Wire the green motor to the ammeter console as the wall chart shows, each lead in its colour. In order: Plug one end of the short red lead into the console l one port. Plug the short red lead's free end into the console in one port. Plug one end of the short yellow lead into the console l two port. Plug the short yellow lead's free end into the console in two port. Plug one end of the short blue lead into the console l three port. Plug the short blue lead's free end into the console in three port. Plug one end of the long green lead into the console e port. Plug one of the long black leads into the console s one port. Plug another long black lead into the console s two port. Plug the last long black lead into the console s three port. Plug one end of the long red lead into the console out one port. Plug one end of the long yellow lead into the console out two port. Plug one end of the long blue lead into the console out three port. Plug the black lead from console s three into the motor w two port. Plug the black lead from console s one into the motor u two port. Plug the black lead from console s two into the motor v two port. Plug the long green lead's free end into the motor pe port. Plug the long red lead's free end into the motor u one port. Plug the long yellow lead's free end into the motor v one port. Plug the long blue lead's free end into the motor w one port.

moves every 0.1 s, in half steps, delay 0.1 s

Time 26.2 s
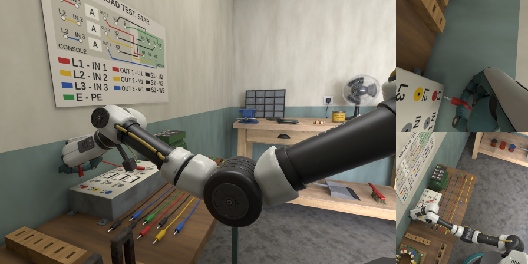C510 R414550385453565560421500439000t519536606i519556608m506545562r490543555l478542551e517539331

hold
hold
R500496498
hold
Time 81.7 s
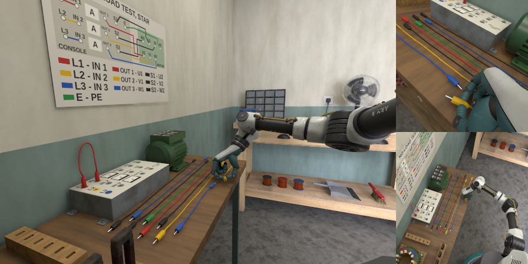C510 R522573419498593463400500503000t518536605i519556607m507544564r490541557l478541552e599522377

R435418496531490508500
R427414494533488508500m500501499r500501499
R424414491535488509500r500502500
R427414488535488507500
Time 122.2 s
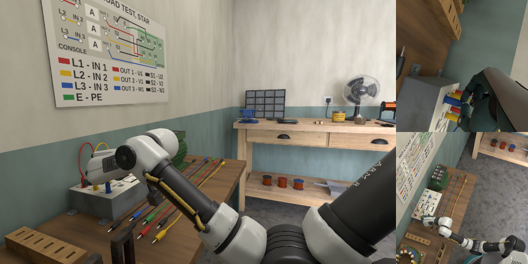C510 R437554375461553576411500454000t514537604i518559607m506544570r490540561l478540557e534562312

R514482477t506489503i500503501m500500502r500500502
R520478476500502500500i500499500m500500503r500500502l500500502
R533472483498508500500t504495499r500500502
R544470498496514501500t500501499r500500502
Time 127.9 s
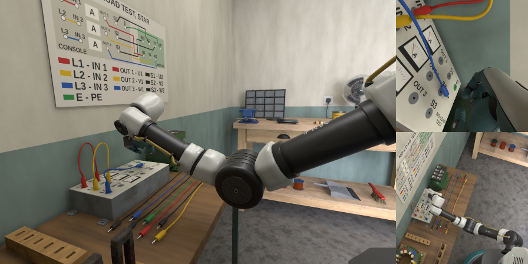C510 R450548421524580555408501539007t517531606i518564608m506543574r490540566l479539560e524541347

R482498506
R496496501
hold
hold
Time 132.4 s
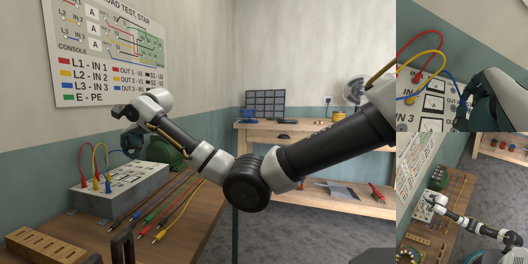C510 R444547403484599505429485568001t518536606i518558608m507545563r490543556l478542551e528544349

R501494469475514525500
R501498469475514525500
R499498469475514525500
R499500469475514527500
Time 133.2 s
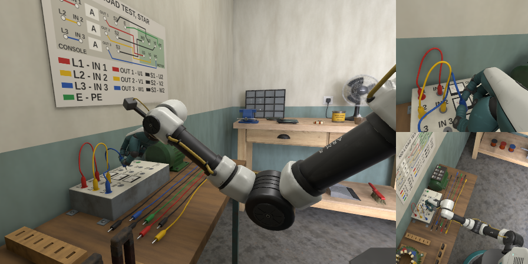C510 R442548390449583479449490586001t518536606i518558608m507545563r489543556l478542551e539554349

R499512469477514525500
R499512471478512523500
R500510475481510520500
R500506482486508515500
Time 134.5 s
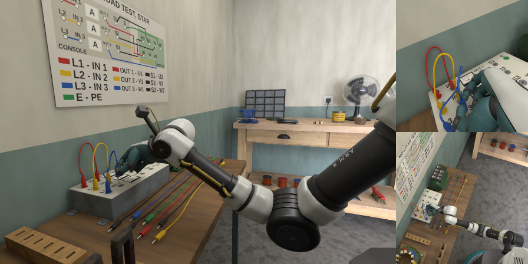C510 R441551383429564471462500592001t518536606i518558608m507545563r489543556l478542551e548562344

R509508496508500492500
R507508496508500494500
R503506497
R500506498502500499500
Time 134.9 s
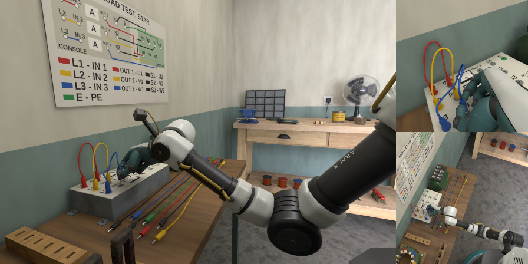C510 R442553382432569474461496592001t518536606i518558608m507545563r489543556l478542551e548563342

R500504502
R500504502
R498504500
R500502498
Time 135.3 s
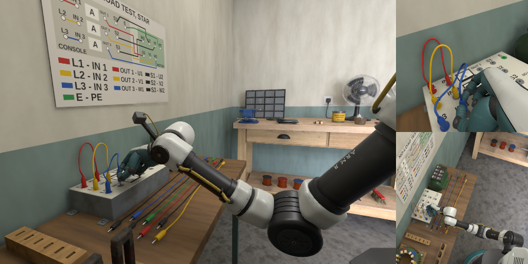C510 R442555383433569475461496592001t518536606i518558608m507545563r489543556l478542551e548563342

R502502499
R506502500i502493496
R507504498t500507497i502491495
R505506497t500509496i502490494
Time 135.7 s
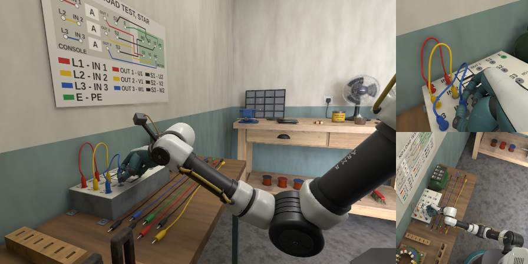C510 R443556383432569475461496592001t518535606i519558607m507545563r489543556l478542551e549563342

Rt500511495i501489494
Rt501512494i502488493
Rt501514493i503487492
Rt501514492
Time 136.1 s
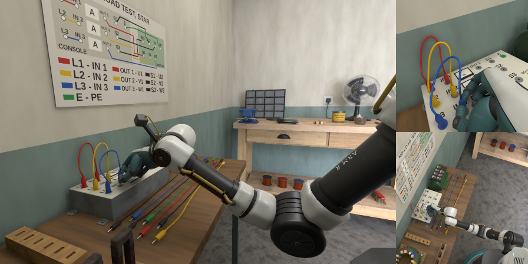C510 R443556383432569475461496592001t518535606i518558607m507545563r489543556l478542551e549564342

hold
R500504498t501519488i504482487
R500510498t502520487i505481486
R503516497t502521487i505480486
R503520497
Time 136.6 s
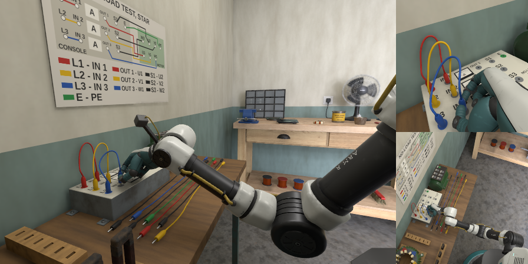C510 R443557383432569475461496592001t518536606i518558607m507545563r489543556l478542551e550564342

R503516497
R501516496
hold
hold
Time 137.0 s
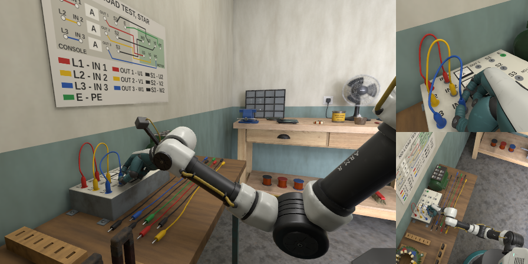C510 R443558383432569475462495592001t519536606i519557607m507545563r489543556l478542551e550564342

R501512496t500512494i502489494
R501508496t499500500i500499500
R501502496t500498500i500502500
R501490496t500497500
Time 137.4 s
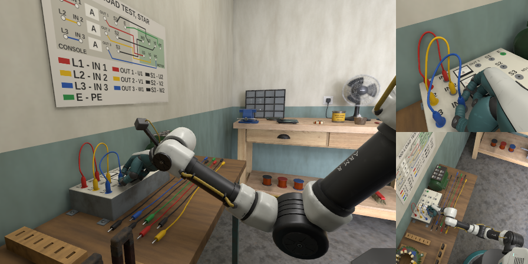C510 R443559383433569475461496592001t519535606i518558607m507545563r489543556l478542551e550564341

R501480496i500502500
R499474496
R499472496
R499474496t498505500i500496501m500499511r501497510l501497509
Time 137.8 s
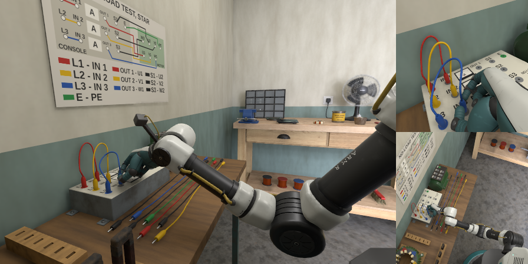C510 R443556383433569475461496592004t519533606i518560607m507545563r489543556l478542551e549564342

R500480498
R500486498i500496500
Ri501495500
Rt500501500i501495500
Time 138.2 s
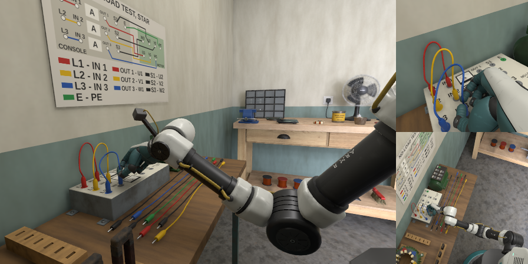C510 R442553383433569475461496592000t517537606i519556608m507543573r490540565l479539560e548563342

Rt500502500i501495500
R500498498t500503500i500495499
R502500499t500504500i501495498
R502504499t500504498i501495497
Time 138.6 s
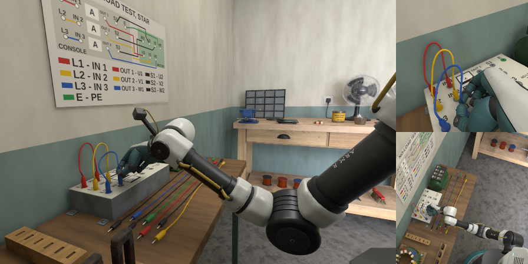C510 R442553383432569475461496592000t518538607i519552609m507544574r490540566l479539560e548563342

R503514497t502514491i503486490m500500498r500500498l500500498
R503522497t503523483i505478481m500500497r500500497l501500497
R503528497t504526480i506476479m500500497
R503534497i505478482m500500497r500500497l501501497
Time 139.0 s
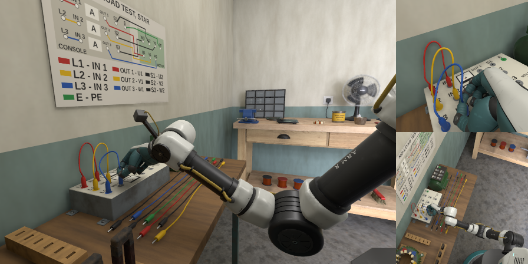C510 R442553382432569475461495592000t519540604i520550605m507544571r491540563l479539558e548563342

R502542499t503524483m500500497r500500497
R502548500m500500497l500500498
R504552501m500500497r499500497l500500498
R506556501i505478484m500500497l500500498
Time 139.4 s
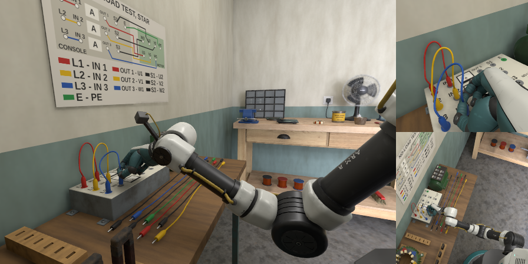C510 R443554382430568476461493592000t519541603i520550605m507544568r491540560l479540555e549563342

R506556500m500500497r500501497l500501498
Rm500500497r500501498l500501498
R505556497l500501498
Rm500501498r500501499
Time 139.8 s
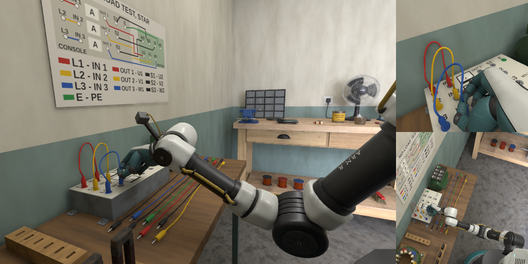C510 R443554382430567476461493592000t519541604i520550604m507544564r490541557l478541552e550564342

Rl500501499
Rr500501499
Rr499501499
R502546500r499501499
R500526502
R497520503r500501500
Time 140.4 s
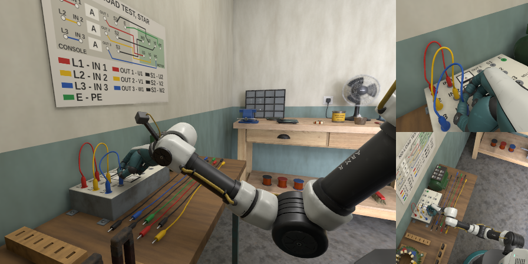C510 R443554382431568476461494592000t519541604i520550605m507545563r490542556l478542551e549563342

R496528501
R498536500
R500544498
R502548500
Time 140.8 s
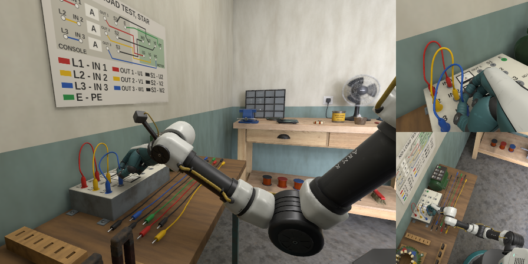C510 R442554383431568475461494592000t519541604i520550605m507545563r490543556l478542551e548563342

R506546501
R508548502
R506548500
hold
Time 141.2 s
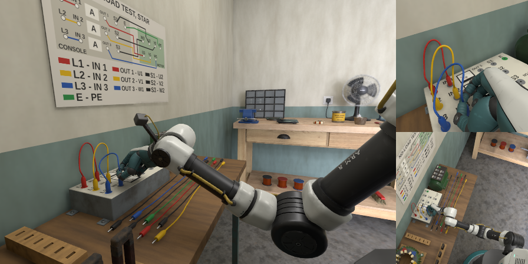C510 R442555383431568476461493592000t519541604i520550605m507545563r490543556l478542551e549563342

hold
R504538499t502522486i504480487m500500501
R504528501t501510494i502492495m500499505r500498503l500500502
R506514501t499496502i499507502m500499509r500499505l501497505
R509502504t499490503i498513503m500499506r500498506l501496506
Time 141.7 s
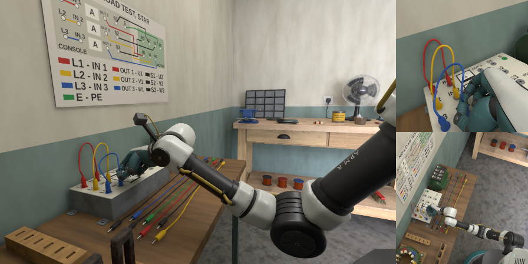C510 R442555383432569475461495592000t519540603i520550604m507544566r490542558l478542552e548563342

R519494507t498489504i497515504l501498506
R527488509t499489503i498514503m499500502r500500502
R530476503t499497501i499504501r500500502
R527472500502496500500i500499500m500500504r500500502l500500501
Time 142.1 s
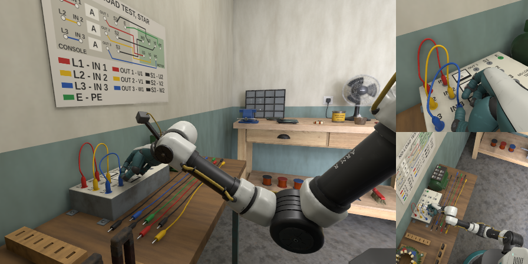C510 R446554385433570475462496592011t517529607i517566608m506543571r490541563l479539559e552563345

R524476496505486497500t500502499r500500502
R522484493505478495500m500500502r500500502
R523496489508472494500i500499500
R524502487510466492500
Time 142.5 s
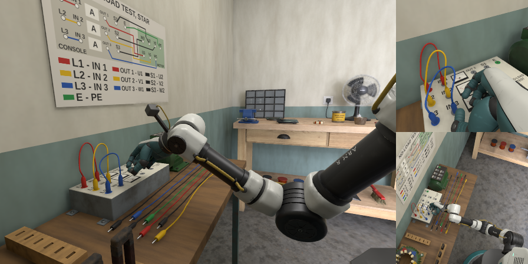C510 R450550384436571471454495589008t517530606i518564608m506543574r490541565l478539559e556561351

R524506485510464492500
R523506483510464492500
R523508483508464492500
R523508483508464492500
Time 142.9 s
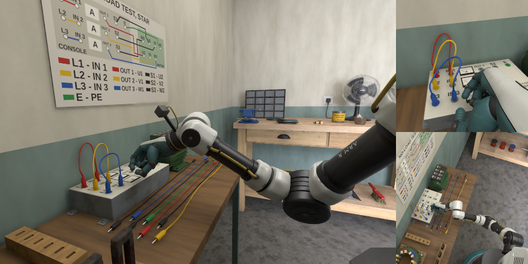C510 R455552381448577462434492574008t517531606i518564608m506543574r490541566l478539559e564558359

R522506485510464492500
R523506483510462492500
R523506483511462490500
R523506483511464490500
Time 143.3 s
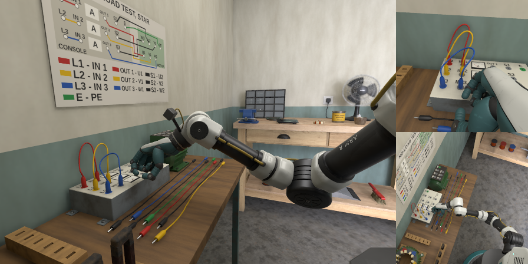C510 R460554378464582456416492554008t517531606i518564608m506543574r490541566l478539559e569553366

R520506484510466492500
R522506485510464492500
R523506483510464492500
R523506483508464492500
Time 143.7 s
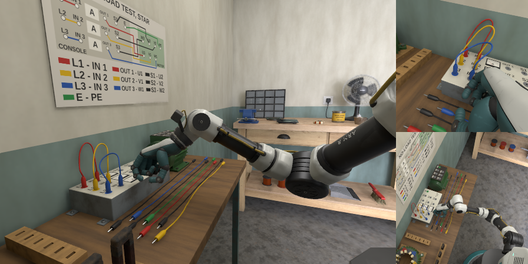C510 R465557375480587455405494531008t517531606i518564608m506543574r490541566l478539559e569549370

R521506482508466492500
R520506486508468492500
R515504487508476494500
R510502492505484497500
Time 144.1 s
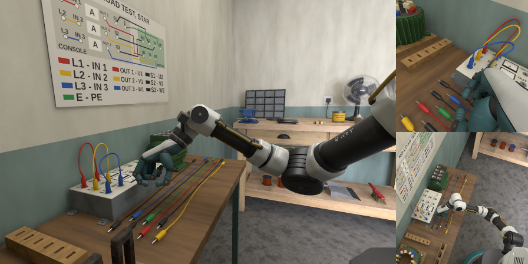C510 R470559372496591458400499507008t517531606i518564608m506543574r490541566l478539559e567547371

R506498493502492499500
hold
hold
hold
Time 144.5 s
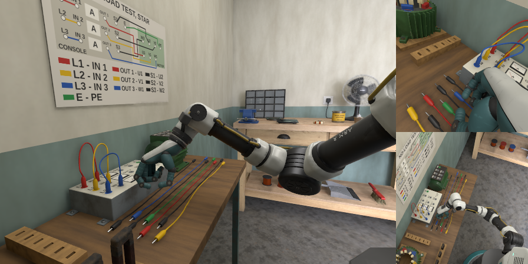C510 R471559371500592460400500499008t517531606i518564608m506543574r490541566l478539559e566547371

hold
hold
R500498498
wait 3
R501502496
R501510496
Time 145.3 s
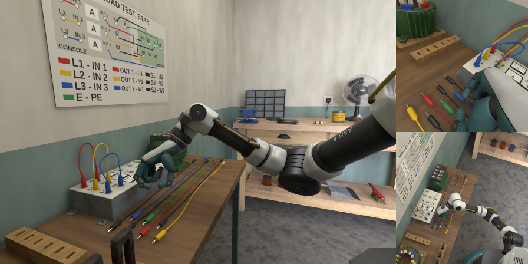C510 R471560371500592460400500499008t517531606i518564608m506543574r490541566l478539559e566547370

R501522496
R501526496
R501522496
R503514497
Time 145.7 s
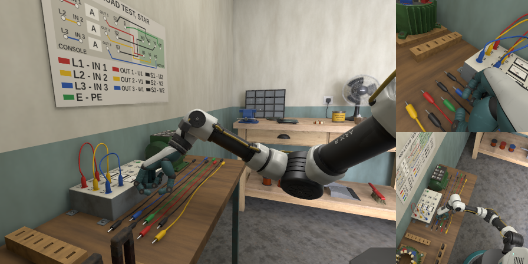C510 R471564371500592460400500499008t517531606i518564608m506543574r490541566l478539559e566549369

R503508497
hold
R500496498
hold
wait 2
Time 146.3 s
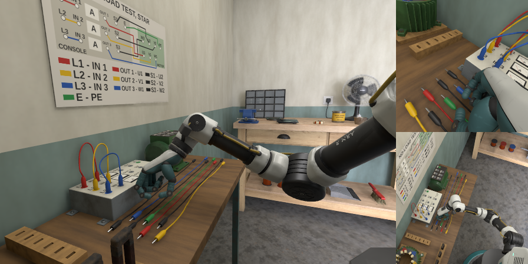C510 R471566371500592460400500499008t517531606i518564608m506543574r490541566l478539559e567550368

R500504494500502500500
R497512489500508500500
R493526480500514502500
R491532477500518502500
R493536478500516500500
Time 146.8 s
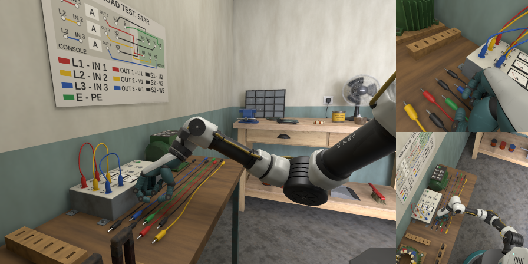C510 R470569369498591460400500505008t517531606i518564608m506543574r490541566l478539559e567553366

R496530484500510500500
R498526491
R501522496500502500500
R500516498
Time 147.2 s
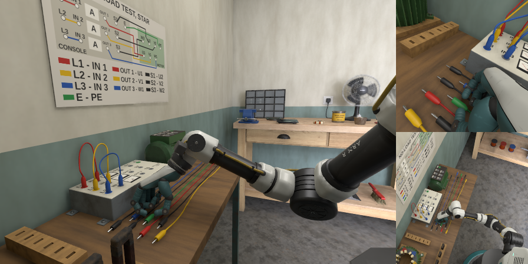C510 R469577366495591459401500512008t517531606i518564608m506543574r490541566l478539559e568558360

R500512498t500504500i500495500
hold
R505512497i500501501
R505512497t500503500
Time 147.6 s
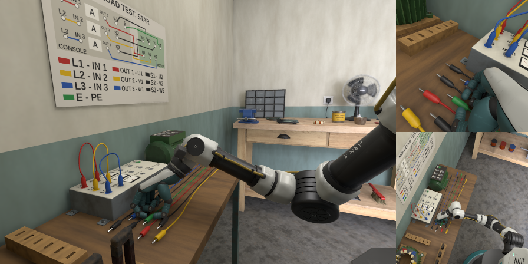C510 R468578366494591460401499513004t518533606i518562607m506543574r490541566l478539559e568559359

hold
R505510497
Rt500499500i500500501
Rt500502498i500496499m500500498r500500499l501501499
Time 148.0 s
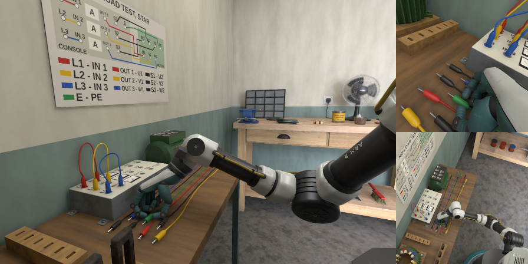C510 R468578366494591460401499513003t518535606i518563607m506543574r490541566l478539559e568559359

Rt500502500i500497501m500501500r500499500l501500500
Rt499503501i499502502m500500501
Rm500500501r500500501l500500501
hold
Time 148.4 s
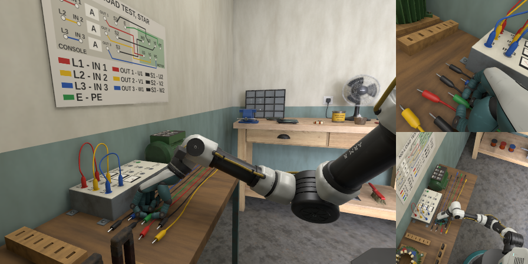C510 R468578366493591460401499513001t518536606i519562606m506544574r490540566l479539559e568559359

hold
Rt499501500
hold
hold
